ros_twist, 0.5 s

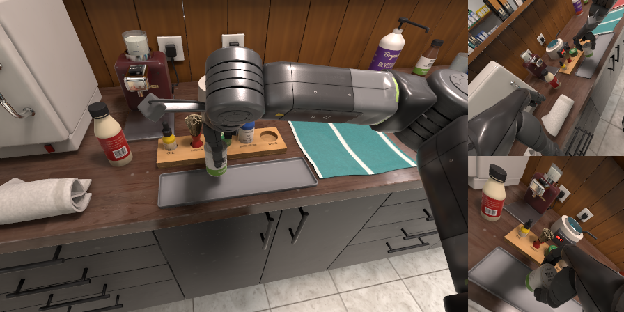R 464 -50 1009, 0 0 -100, 100 1 0, 40, tips 16 17 125, 24 72 125, 6 73 125, -10 42 56, -22 42 51. L 353 338 1153, 0 0 -100, -88 47 0, 96, tips 15 12 123, 21 -106 124, 4 -106 125, -13 -107 122, -28 -104 102. Base. Head -11 39. Camera 121 -14 1330, 70 -16 -70, -20 -98 2

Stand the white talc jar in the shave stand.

right_twist: {linear: {x: 0.039, y: -0.174, z: 0.004}, angular: {x: 0.00, y: 0.00, z: 0.00}}
right_gripper: {position: 0.025}
right_thumb: {thumb_x: 0.000, thumb_y: 0.000, thumb_z: 0.000}
right_index: {index_x: 0.000, index_y: 0.000, index_z: 0.000}
right_middle: {middle_x: 0.000, middle_y: 0.000, middle_z: 0.000}
right_ring: {ring_x: 0.000, ring_y: 0.000, ring_z: 0.000}
right_little: {little_x: 0.000, little_y: 0.000, little_z: 0.000}
left_twist: {linear: {x: 0.000, y: -0.001, z: 0.000}, angular: {x: 0.00, y: 0.00, z: 0.00}}
left_gripper: {position: 0.096}
left_thumb: {thumb_x: 0.000, thumb_y: 0.000, thumb_z: 0.000}
left_index: {index_x: 0.000, index_y: 0.000, index_z: 0.000}
left_middle: {middle_x: 0.000, middle_y: 0.000, middle_z: 0.000}
left_ring: {ring_x: 0.000, ring_y: 0.000, ring_z: 0.000}
left_little: {little_x: 0.000, little_y: 0.000, little_z: 0.000}
cmd_vel: {linear: {x: 0.000, y: 0.000}, angular: {z: 0.000}}
head: {pan: 0.00, tilt: 0.00}
